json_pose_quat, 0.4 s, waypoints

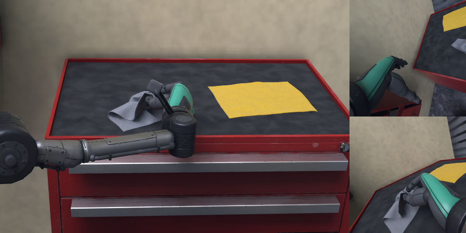R 645 -249 1009, 13 93 -35, 94 0 35, 0, tips 15 41 124, 16 57 125, 7 44 69, -10 41 61, -21 40 55. L 559 87 1224, 0 0 -100, -100 0 0, 96, tips 15 12 123, 21 -106 124, 4 -106 125, -13 -107 122, -28 -104 102. Camera -220 -1036 1541, 69 57 -44, 65 -76 3
{"right": {"position": [0.645, -0.249, 1.009], "rotation": [0.286, -0.507, -0.647, -0.492], "gripper": 0.000, "thumb": [0.015, 0.041, 0.124], "index": [0.016, 0.057, 0.125], "middle": [0.007, 0.044, 0.069], "ring": [-0.010, 0.041, 0.061], "little": [-0.021, 0.040, 0.055]}, "left": {"position": [0.559, 0.087, 1.224], "rotation": [0.000, 0.707, -0.707, 0.000], "gripper": 0.096, "thumb": [0.015, 0.012, 0.123], "index": [0.021, -0.106, 0.124], "middle": [0.004, -0.106, 0.125], "ring": [-0.013, -0.107, 0.122], "little": [-0.028, -0.104, 0.102]}}

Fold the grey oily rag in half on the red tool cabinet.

{"right": {"position": [0.644, -0.251, 1.007], "rotation": [0.287, -0.507, -0.647, -0.492], "gripper": 0.037, "thumb": [0.015, 0.011, 0.124], "index": [0.015, 0.082, 0.125], "middle": [0.007, 0.044, 0.071], "ring": [-0.010, 0.041, 0.064], "little": [-0.021, 0.039, 0.059]}}
